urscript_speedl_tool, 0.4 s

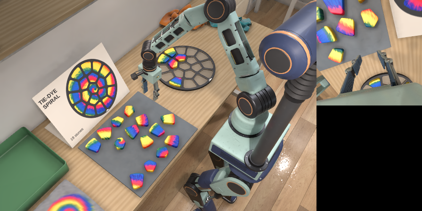R -36 1144 933, 0 100 0, -73 0 68, 59. Base. Camera 1224, 0 80 60, 100 0 0

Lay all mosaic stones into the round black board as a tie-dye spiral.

speedl(in_tool([0.223, -0.052, 0.004, 0.02, -0.01, -0.32]), a=5)
rq_move(147)
set_base([0.000, 0.000, 0.000])
